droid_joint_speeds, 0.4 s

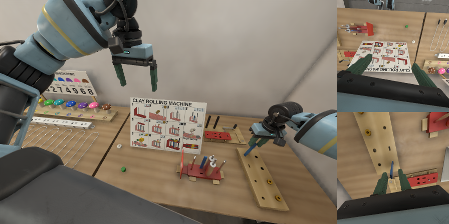R joints 95 39 -88 76 -96 84 -156, 567 -280 138, 0 1 -100, -21 98 1, 30. L joints 121 44 -73 99 -73 115 -119, 440 235 434, 0 0 -100, 0 100 0, 110. Torso joints 484. Base. Camera 137 26 615, 72 24 -65, 31 -95 0

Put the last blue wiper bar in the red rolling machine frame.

[-0.02, 0.00, 0.00, 0.00, -0.01, -0.03, 0.00, 1.00, 0.00, 0.00, 0.00, 0.00, 0.00, 0.00, 0.00, 0.00, 0.000, 0.000, 0.000, 0.000]
